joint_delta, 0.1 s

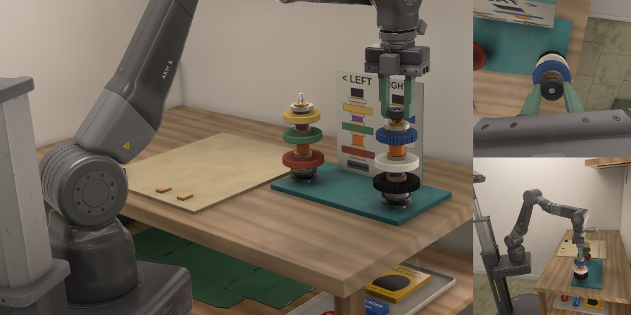R joints 36 43 56 0 81 154, 509 -413 208, 0 0 -100, -19 -98 0, 35. Torso joints 471. Base. Camera -926 -705 617, 87 38 -32, 38 -92 -6

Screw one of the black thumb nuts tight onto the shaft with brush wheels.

R500498504502495621515 B500500500
